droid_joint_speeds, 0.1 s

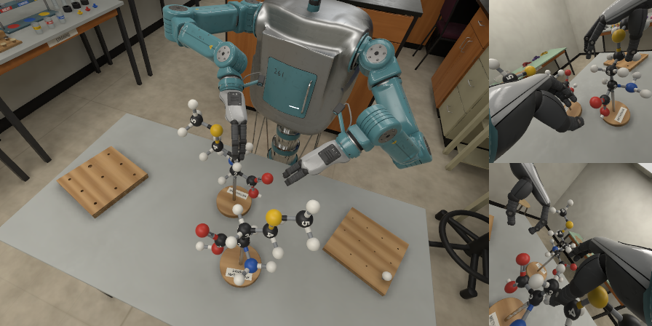R joints 103 19 -90 99 54 -52 54, 540 68 297, 26 19 -95, 72 62 32, 88, tips 15 -4 125, 24 98 125, 6 98 125. L joints 46 47 -16 113 69 -83 29, 501 231 263, -1 -38 -93, -96 25 -9, 34, tips 15 -22 125, 24 -71 126, 6 -71 126. Torso joints 353. Base. Camera 918 338 779, -54 -35 -77, -59 81 5

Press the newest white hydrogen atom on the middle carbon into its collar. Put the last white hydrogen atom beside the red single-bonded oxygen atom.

[-0.09, -0.01, -0.03, -0.06, -0.11, 0.12, -0.04, 0.09, 0.000, 0.000, 0.000, 0.000, 0.000, 0.000, 0.000, 0.000, 0.000, -1.37, 0.78, 0.82, 0.56, -0.19, 0.67, -0.29, 0.65, 0.000, 0.000, 0.000, 0.000, 0.000, 0.000, 0.000, 0.000, 0.000, 0.000, 0.000, 0.000, 0.00]
